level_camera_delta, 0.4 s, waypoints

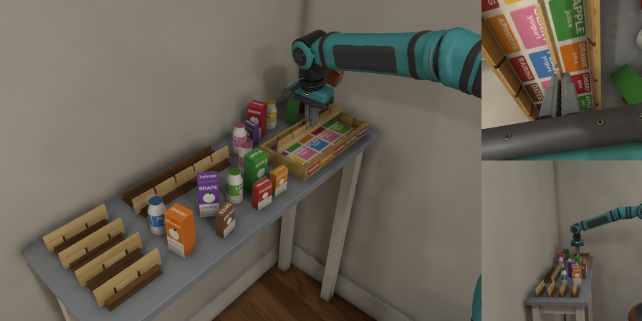R 206 609 1046, 11 99 11, -73 0 68, 3. Camera 685, 0 58 81, 100 0 0

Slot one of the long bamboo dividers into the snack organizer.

R501519501499500501497
